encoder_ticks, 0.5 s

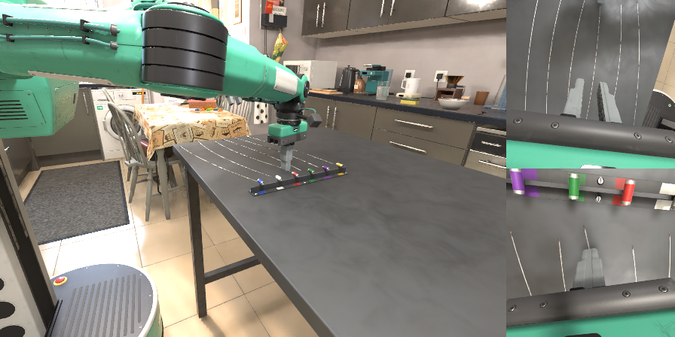R joints 86 40 -96 81 -92 81 109, 681 -268 867, 0 -1 -100, -93 -37 0, 0. L joints 119 21 -123 98 124 -37 165, 612 -23 1017, 15 -49 -86, -96 -29 0, 20. Torso joints 600. Camera 340 -855 1124, 35 86 -37, 93 -37 2
3029,2503,952,2970,1001,2971,3294,0,3403,2290,648,3164,3460,1629,3923,20,600

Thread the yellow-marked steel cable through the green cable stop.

3043,2490,965,2911,1016,2994,3400,0,3403,2290,648,3164,3460,1630,3923,20,600
